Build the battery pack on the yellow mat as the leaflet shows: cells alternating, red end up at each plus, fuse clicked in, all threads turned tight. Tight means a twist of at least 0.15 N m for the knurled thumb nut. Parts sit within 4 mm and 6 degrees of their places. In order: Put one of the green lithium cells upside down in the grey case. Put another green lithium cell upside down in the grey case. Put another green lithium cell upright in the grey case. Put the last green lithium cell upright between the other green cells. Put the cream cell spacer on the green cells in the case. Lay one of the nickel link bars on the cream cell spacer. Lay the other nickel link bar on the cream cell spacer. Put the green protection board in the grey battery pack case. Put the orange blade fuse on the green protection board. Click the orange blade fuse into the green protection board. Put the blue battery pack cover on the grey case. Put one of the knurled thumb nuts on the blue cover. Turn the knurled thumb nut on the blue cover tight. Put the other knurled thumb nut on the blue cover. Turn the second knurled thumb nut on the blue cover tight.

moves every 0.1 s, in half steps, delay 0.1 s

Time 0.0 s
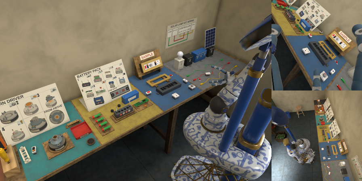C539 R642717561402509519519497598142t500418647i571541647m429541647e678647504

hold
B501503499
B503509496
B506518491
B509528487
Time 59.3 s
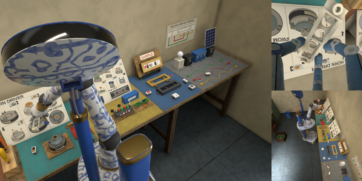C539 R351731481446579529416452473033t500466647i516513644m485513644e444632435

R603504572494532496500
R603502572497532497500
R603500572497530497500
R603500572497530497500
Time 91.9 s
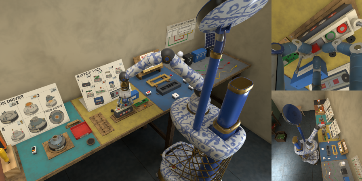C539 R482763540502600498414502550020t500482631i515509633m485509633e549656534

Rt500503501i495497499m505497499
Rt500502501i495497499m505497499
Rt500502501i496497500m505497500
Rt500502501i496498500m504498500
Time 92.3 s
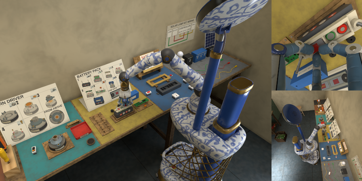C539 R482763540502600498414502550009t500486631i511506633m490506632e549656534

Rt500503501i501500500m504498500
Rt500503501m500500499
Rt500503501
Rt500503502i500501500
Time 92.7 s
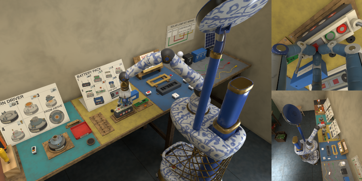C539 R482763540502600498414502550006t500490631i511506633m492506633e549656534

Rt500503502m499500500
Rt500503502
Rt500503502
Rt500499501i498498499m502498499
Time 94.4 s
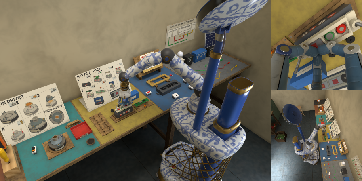C539 R481763541502600498413502549000t500494631i509504632m493505632e549656534

hold
hold
R499500503500498500500
R499500503500496500500
R499500503500496500500
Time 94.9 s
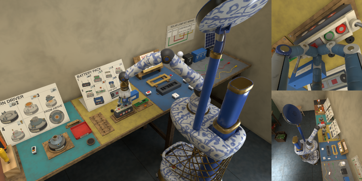C539 R481763541502600499412502548000t500494631i509504632m494505632e549657534

Rt500501500i497499498m502497498
Rt500500502i500501501m500499501
Rt500498501i499500500m500499500
Rt500499501i498499499m501499499
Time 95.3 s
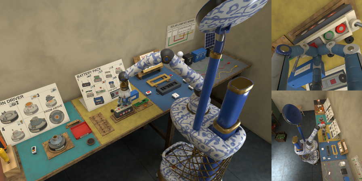C539 R481763541502600499411502546001t500494631i509505633m493505633e549657535

Rt500496501i500500499m499500499
Rt500491502i505503500m494503500
Rt500487502i509505500m490505500
Rt500487502
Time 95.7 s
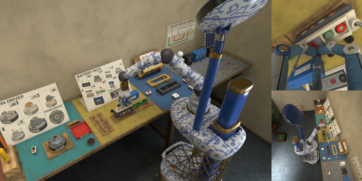C539 R481763541502600499412502546004t500491631i510505632m491505632e549657535

Rt500489501i505503500
hold
Rt500495501
Rt500497502
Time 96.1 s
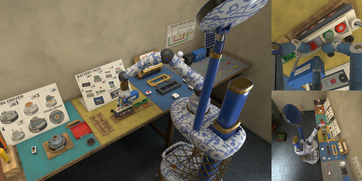C539 R481763541502600499411502546025t500478631i517510632m483510632e549657535

hold
hold
R500488500t500497502i502501500m498501500
R502468499
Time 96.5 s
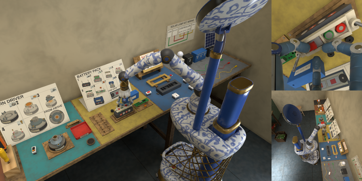C539 R481763541502600498411503546026t500477632i518510632m483510632e549656534

R500442500t500501500i501501500
R504424505501502504500t500503499
R514418529508506523500
R530424555515512543500
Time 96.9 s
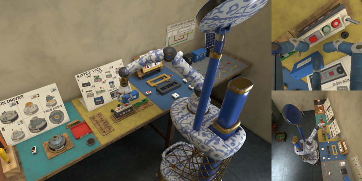C539 R481750542498600500412499547028t500477633i519511632m481511632e558648533

R543446576518518559500
R552468588518520564500
R563480597515522556500
R570484603513524544500
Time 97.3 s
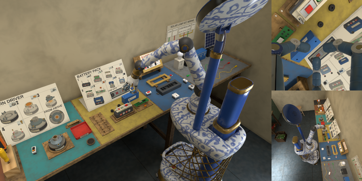C539 R490739559458590515428457555028t500478632i519511632m481511632e581633531

R572490604509524520500
R573496602504526494500
R578500598500526483500
R583502594500526481500
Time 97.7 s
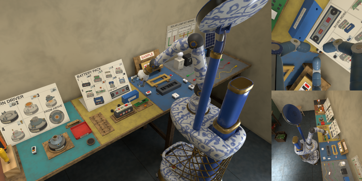C539 R506738581454584528444448564028t500478632i519511632m481511632e589631533

R585500587500524489500
R579498574502522499500
R565496554504516505500
R546496535504510505500
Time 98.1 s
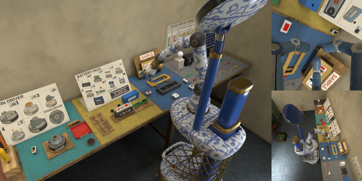C539 R524738598462586535453450573028t500478632i519511632m481511632e594630535

R526498519503506503500
hold
hold
hold
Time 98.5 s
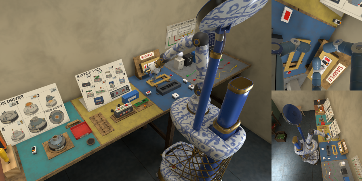C539 R528737601462584538457447573028t500478632i519511632m481511632e596630535

hold
B503495498
B507489496
B507488496
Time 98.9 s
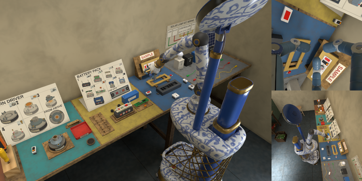C539 R528737602462584538457447573028t500478632i519511632m481511632e596630536

hold
hold
hold
hold
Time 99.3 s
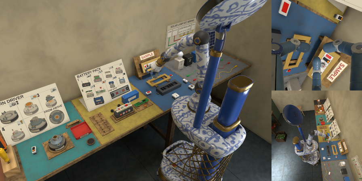C539 R531737606462584538458447574028t500478632i519511632m481511632e598630539

hold
hold
R517502511496504499500
R536506525492506496500
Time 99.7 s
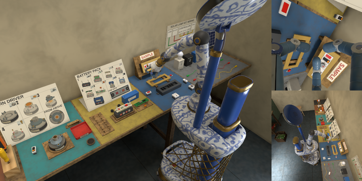C539 R531737606462584538458448574028t500478632i519511632m481511632e598630540

R557508537489510493500
R574510548489516493500
R588510558495520493500
R596510562504522492500
